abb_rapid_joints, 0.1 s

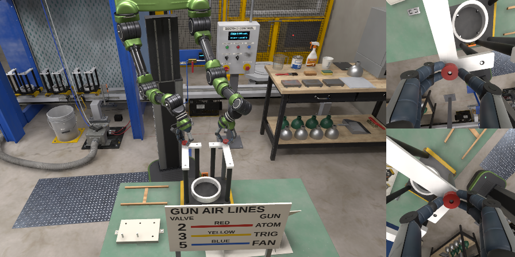R joints -19 27 81 10 -69 166, 658 -4 346, 0 0 -100, -84 -54 0, 22, tips 0 -20 145, 12 19 146, -12 19 146. L joints 5 48 44 36 -112 66, 698 216 346, 0 0 -100, -46 -89 0, 24, tips 0 21 145, 12 -20 146, -12 -20 147. Torso joints 835. Base. Camera 1797 -202 1221, -81 17 -56, 22 98 -2
T_ROB_R: MoveAbsJ [-19.1,27.3,80.7,9.5,-68.7,166.0], vmax, fine, tool0;
T_ROB_R: g_MoveTo 22.5;
T_ROB_R: Set_thumb [0.0,-20.4,144.8];
T_ROB_R: Set_index [11.5,19.1,145.9];
T_ROB_R: Set_middle [-11.5,19.2,146.4];
T_ROB_L: MoveAbsJ [5.1,48.1,44.4,35.7,-111.9,65.5], vmax, fine, tool0;
T_ROB_L: g_MoveTo 24.0;
T_ROB_L: Set_thumb [0.0,21.1,145.0];
T_ROB_L: Set_index [11.5,-19.5,146.2];
T_ROB_L: Set_middle [-11.5,-20.4,146.7];
Set_torso [835.3];
Set_base [0.0,0.0,0.0];

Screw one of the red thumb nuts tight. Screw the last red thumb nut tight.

T_ROB_R: MoveAbsJ [-18.7,27.6,80.3,11.8,-69.3,162.7], vmax, fine, tool0;
T_ROB_R: g_MoveTo 23.4;
T_ROB_R: Set_thumb [0.0,-22.4,144.7];
T_ROB_R: Set_index [11.5,20.1,145.9];
T_ROB_R: Set_middle [-11.5,20.2,146.4];
T_ROB_L: MoveAbsJ [5.3,47.5,45.5,36.6,-110.8,68.2], vmax, fine, tool0;
T_ROB_L: g_MoveTo 25.4;
T_ROB_L: Set_thumb [0.0,23.2,145.0];
T_ROB_L: Set_index [11.5,-20.5,146.2];
T_ROB_L: Set_middle [-11.5,-21.4,146.7];
Set_base [-0.1,0.0,0.0];
